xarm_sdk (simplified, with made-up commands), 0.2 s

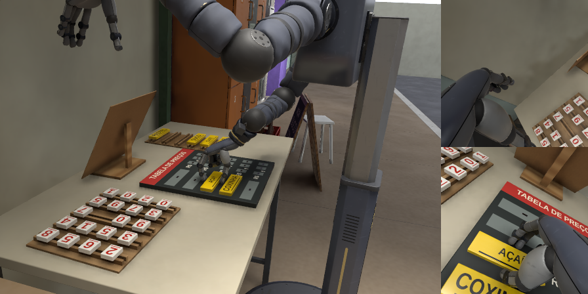R 303 221 887, -4 22 -98, 99 17 0, 42, tips 14 18 125, 24 75 125, 6 75 126, -10 42 58, -22 41 52. L 436 555 1291, 0 0 -100, -100 0 0, 96, tips 15 12 123, 21 -106 124, 4 -106 125, -13 -107 122, -28 -104 102. Base. Camera -164 1169 1344, 40 -86 -32, -89 -44 6
right.set_servo_cartesian([303.0, 221.0, 886.8, -179.9, -12.7, 99.9])
right.set_gripper_position(370)
right.move_thumb(14.5, 18.2, 124.6)
right.move_index(24.0, 74.9, 125.4)
right.move_middle(6.4, 75.1, 125.5)
right.move_ring(-10.0, 42.1, 57.6)
right.move_little(-22.2, 40.8, 52.2)
left.set_servo_cartesian([435.5, 554.7, 1291.2, 180.0, 0.0, -90.0])
left.set_gripper_position(850)
left.move_thumb(15.0, 12.0, 123.1)
left.move_index(21.1, -105.6, 124.2)
left.move_middle(4.0, -106.2, 125.3)
left.move_ring(-12.6, -106.9, 121.5)
left.move_little(-28.2, -104.4, 102.2)
base.move(0.0, 0.0, 0.0)

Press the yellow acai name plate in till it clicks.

right.set_servo_cartesian([303.1, 220.9, 886.7, -179.9, -12.7, 99.9])
right.move_thumb(14.5, 17.9, 124.7)
right.move_index(24.0, 74.2, 125.5)
right.move_middle(6.3, 74.4, 125.6)
right.move_ring(-10.0, 41.1, 63.6)
right.move_little(-21.2, 39.8, 57.2)
left.set_servo_cartesian([435.5, 554.5, 1291.2, 180.0, 0.0, -90.0])
base.move(-0.1, 0.0, 0.0)
